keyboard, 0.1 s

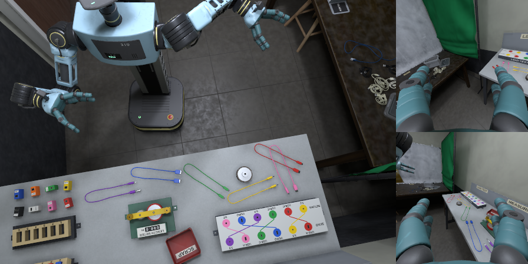R -415 814 279, 95 8 -29, -29 -9 -95, 112, tips 19 -66 131, 19 66 131, -19 66 131, -19 -66 131. L 302 801 605, 81 29 -51, -58 22 -79, 112, tips 19 66 131, 19 -66 131, -19 -66 131, -19 66 131. Base. Camera 1209, 0 97 25, 100 0 0

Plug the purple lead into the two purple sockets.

R> w1 L> w1 B 1 0 0.2
